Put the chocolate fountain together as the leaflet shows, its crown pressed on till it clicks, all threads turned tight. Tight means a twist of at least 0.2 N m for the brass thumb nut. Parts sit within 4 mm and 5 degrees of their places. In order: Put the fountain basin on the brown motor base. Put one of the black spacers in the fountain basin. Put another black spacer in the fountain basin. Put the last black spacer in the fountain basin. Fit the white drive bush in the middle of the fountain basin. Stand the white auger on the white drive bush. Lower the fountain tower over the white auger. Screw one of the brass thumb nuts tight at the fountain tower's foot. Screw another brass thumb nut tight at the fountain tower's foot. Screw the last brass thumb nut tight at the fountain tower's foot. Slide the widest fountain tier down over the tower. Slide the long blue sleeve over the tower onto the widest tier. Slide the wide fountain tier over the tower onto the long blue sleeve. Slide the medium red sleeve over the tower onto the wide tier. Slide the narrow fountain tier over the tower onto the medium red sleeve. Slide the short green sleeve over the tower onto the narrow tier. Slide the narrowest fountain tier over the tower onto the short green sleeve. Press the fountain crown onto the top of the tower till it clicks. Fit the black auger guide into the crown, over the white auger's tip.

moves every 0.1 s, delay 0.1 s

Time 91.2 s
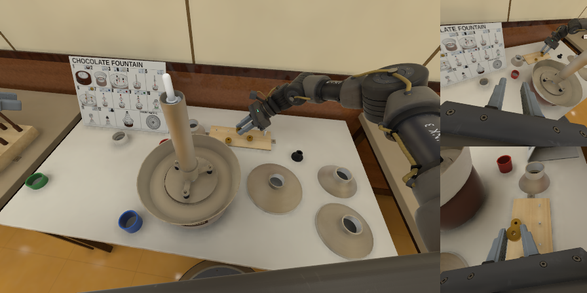C552 R519639381429570490485500599026e593560333 L390566333556557560573500432028e341549233

R492453453499483500500
R489459447499481501500
R486466444499481501500
R481474441499482500500
R476480443500483500500
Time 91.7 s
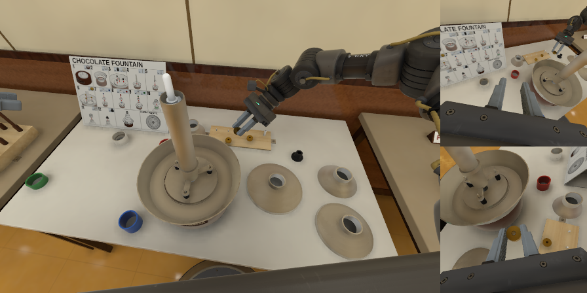C552 R514618358434569471459500591026e599542330 L390566333556557560573500432028e341549233

R472490448500486500500
R471499457499490500500
R475507470499495500500e484503506
R481509482
R490506492
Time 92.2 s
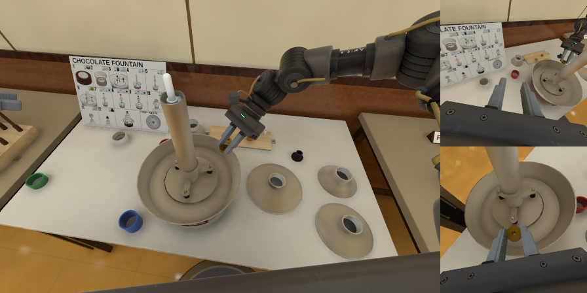C552 R501614335442570458442501581026e594538332 L390566333556557560573500432028e341549233

hold
hold
hold
hold
R493501495
R486501490
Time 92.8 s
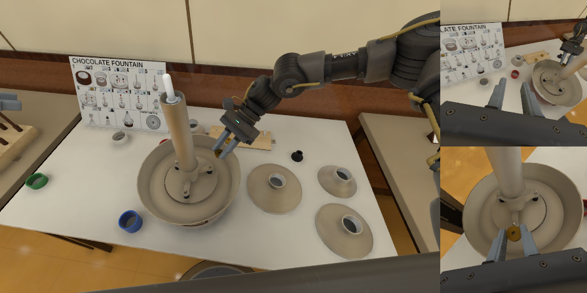C552 R499616333442569458442500581026e592539332 L390566333556557560573500432028e341549233

R481503486
R482506487
R488509491
R495510496
R499511499
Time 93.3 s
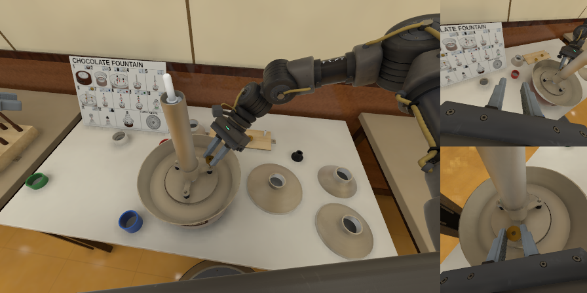C552 R492618328442570458442500581026e587542334 L390566333556557560573500432028e341549233

R500511500
R500510500
R500509500
hold
R501502500
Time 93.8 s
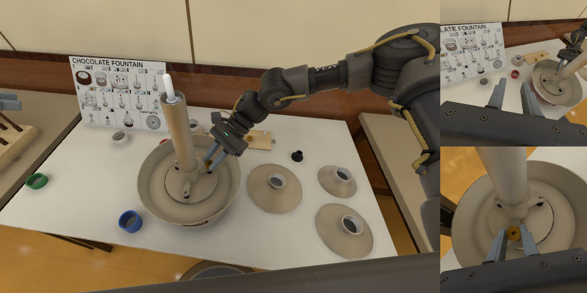C552 R491623328442569458442500581026e586545335 L390566333556557560573500432028e341549233

hold
hold
R500500500
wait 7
R500500500500500500510
R500500500500500500503
R501500502
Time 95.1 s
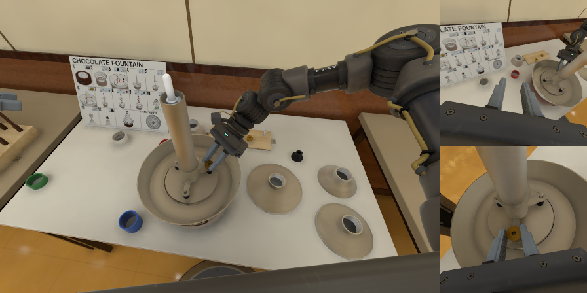C552 R491623328442569458442500581031e586545335 L390566333556557560573500432028e341549233

R504502507
R504504510
R492504501
R480502490
R482501484
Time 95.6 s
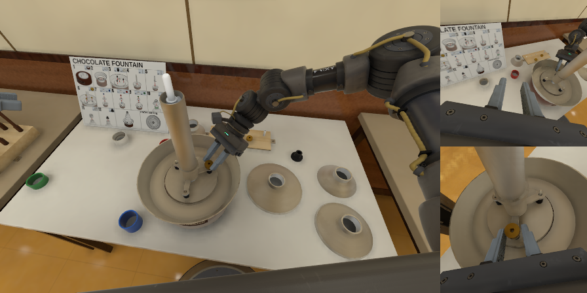C552 R490624329442569457441501581030e585546335 L390566333556557560573500432028e340549234

R497500488
R517500502
R527499514
R520500517
R503500512
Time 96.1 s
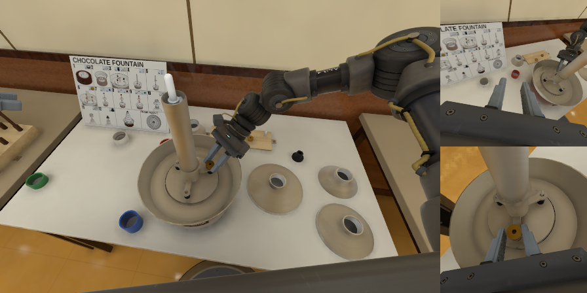C552 R493624328441569458442500582029e588546334 L390566333556557560573499432028e341549233

R483500498
R473500485
R479500482
R497499488
R518499502
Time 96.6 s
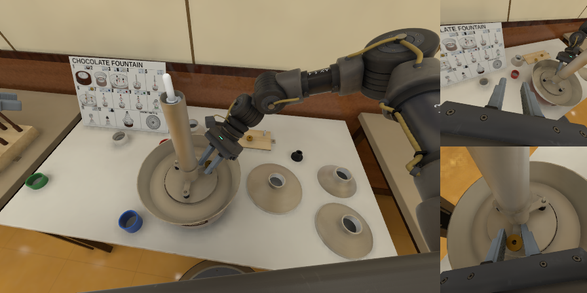C552 R487625325442570458442501581029e584547335 L390566333556557560573500432028e341549233

R527500514
R520501517
R503500511
R483500498
R473500486
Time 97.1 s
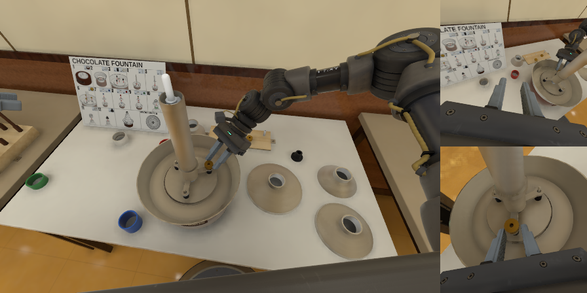C552 R493625330442569458442501581030e587547334 L390566333556557560573500432028e340549233

R480500482e488500502
R497499488
R518500502
R527500514
R521500517
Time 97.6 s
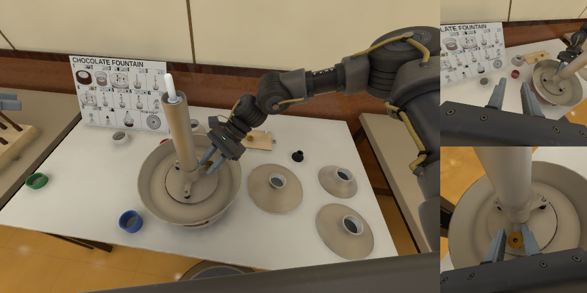C552 R491624326441569458442500581030e586546334 L390566333556557560573499432028e341549233

R504500512
R483500498
R473500485
R480499482
R497499488
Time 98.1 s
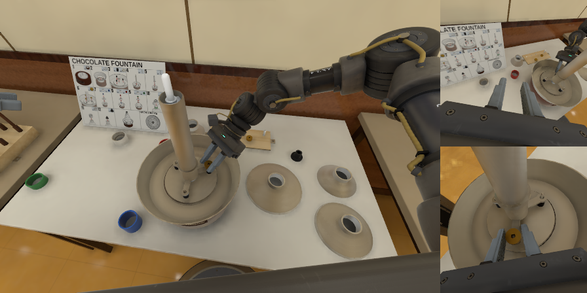C552 R488625326442569457441501581029e584547335 L390566333556557560573500432028e340549234

R518500502
R527500514
R521500517
R503500512
R483500498
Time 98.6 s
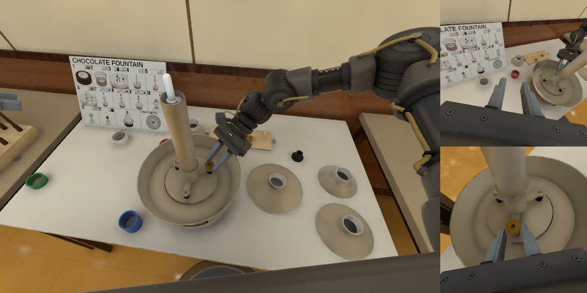C552 R494624330441569458442500581029e588546334 L390566333556557560573500432028e340549233

R473500485
R480499482
R497499488
R518500502
R528500515
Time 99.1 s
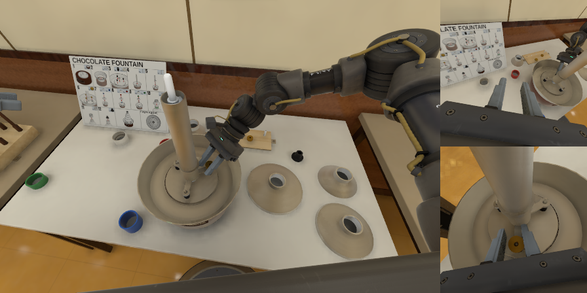C552 R488624325441569458442500581030e585547335 L390566333556557560573499432028e341549233

R521501517
R503501511
R482500497e483500504
R473500486e481499505
R480499483
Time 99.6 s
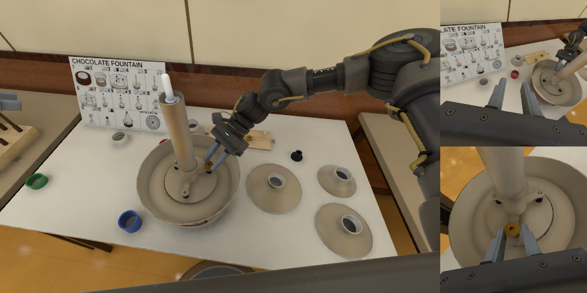C552 R490625328442569457441501581030e585547335 L390566333556557560573500432028e340549234

R497499489
R518499502
R528500514
R521500517
R503500511
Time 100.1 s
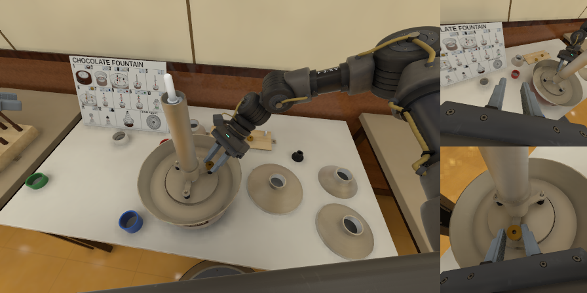C552 R494625329441569458442500582029e588546334 L390566333556557560573500432028e341549233

R482499497
R473500485
R481501483
R497500489
R518500502
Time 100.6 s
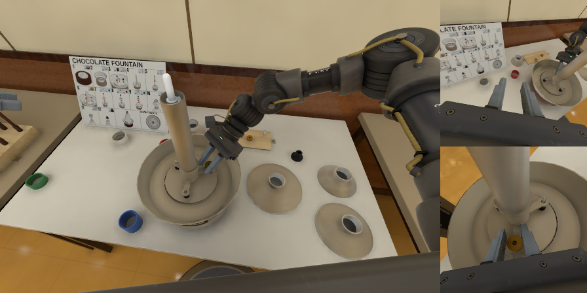C552 R488624325442569458442501581029e584547335 L390566333556557560573500432028e341549233

R528500513
R525500511
hold
hold
hold
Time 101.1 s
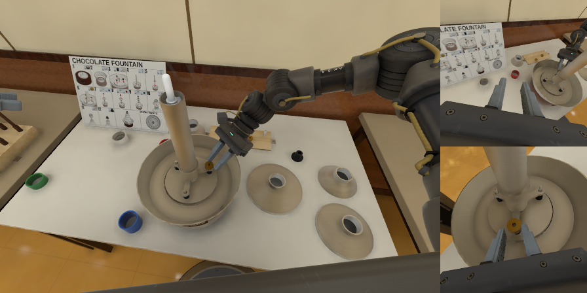C552 R494624329441569459442499582030e589546333 L390566333556557560573500432028e340549233

R501501497
R498501502
R493501505
R481500497
R474500486
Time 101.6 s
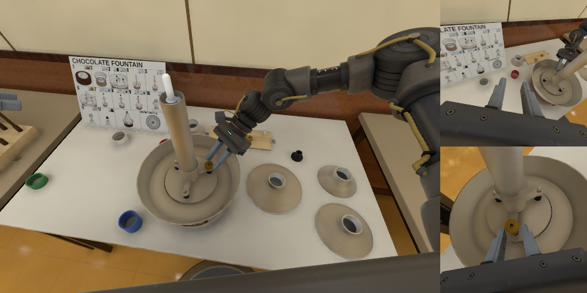C552 R493624330442569458442501581030e587546334 L390566333556557560573500432028e340549233

R479500482
R495501487
R514501500
R527500514
R524501519
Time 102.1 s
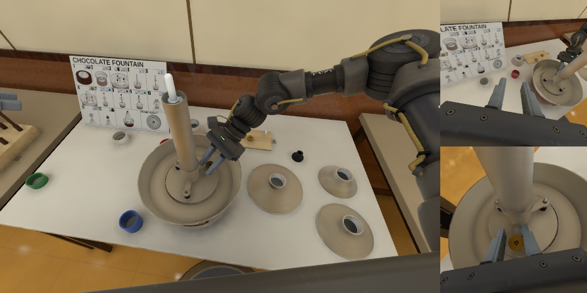C552 R490624326441569458442500581030e586547335 L390566333556557560573499432028e342549233

R509500516
R487500501 L503499501
R474500486e481502504
R477501481e488501503 L497501500
R492500486
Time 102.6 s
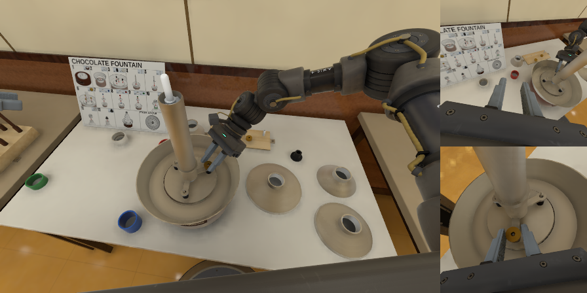C552 R488624327442569457441501581029e584547335 L390566333556557560573500432028e340549234

R513500500 L498500499
R526499512
R522501513500498500500 L503499500
R507500506500494499500
R498500499500489499500
